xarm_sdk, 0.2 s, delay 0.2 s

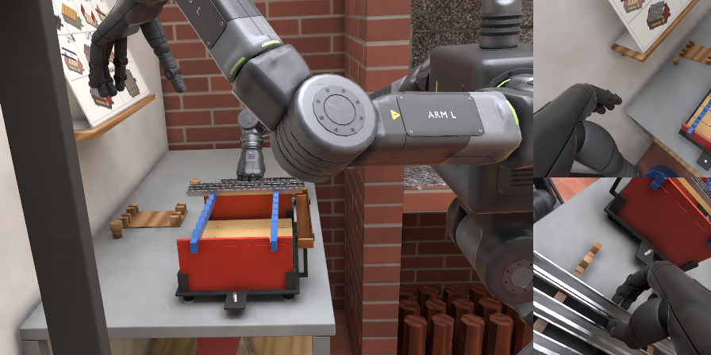R 452 -475 852, 0 -6 -100, 0 100 -6, 19, tips 15 28 124, 23 62 126, 7 62 125, -10 40 66, -22 39 59. L 561 157 1268, -11 -16 -98, -90 43 3, 96, tips 15 12 123, 21 -106 124, 4 -106 125, -13 -107 122, -28 -104 102. Base. Camera 351 899 1364, 5 -95 -31, -100 -4 -5
right.set_servo_cartesian([451.5, -475.1, 852.4, -176.5, 0.0, -179.8])
right.set_gripper_position(165)
right.move_thumb(15.2, 28.4, 124.1)
right.move_index(23.5, 61.9, 125.9)
right.move_middle(6.7, 62.3, 125.5)
right.move_ring(-10.3, 40.1, 66.1)
right.move_little(-21.6, 39.4, 59.5)
left.set_servo_cartesian([560.5, 157.2, 1267.9, 178.2, -11.2, -114.9])
left.set_gripper_position(850)
left.move_thumb(15.1, 12.0, 123.1)
left.move_index(21.1, -105.6, 124.2)
left.move_middle(4.0, -106.2, 125.3)
left.move_ring(-12.5, -106.9, 121.5)
left.move_little(-28.1, -104.4, 102.2)
base.move(0.0, 0.0, 0.0)

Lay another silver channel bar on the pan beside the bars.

right.set_servo_cartesian([450.7, -474.5, 845.4, -177.0, -0.3, -179.8])
right.set_gripper_position(14)
right.move_thumb(17.2, 50.5, 116.2)
right.move_index(21.8, 48.4, 121.3)
right.move_middle(5.8, 50.7, 120.7)
right.move_ring(-10.3, 40.1, 63.1)
right.move_little(-20.6, 39.4, 56.5)
left.set_servo_cartesian([560.7, 156.7, 1268.2, 178.1, -11.1, -114.9])
